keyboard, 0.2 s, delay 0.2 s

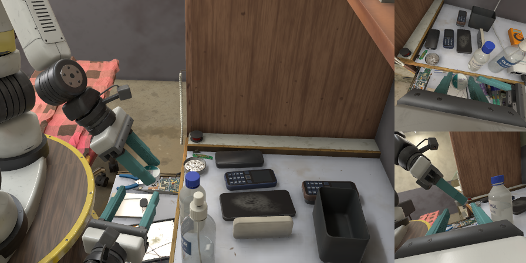R -122 628 618, 23 1 97, 97 0 -23, 62. L -100 608 677, 60 80 -6, -10 0 -100, 45. Camera 834, 0 60 80, 100 0 0

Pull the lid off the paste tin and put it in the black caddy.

R> f1 w1 L> a1 x10
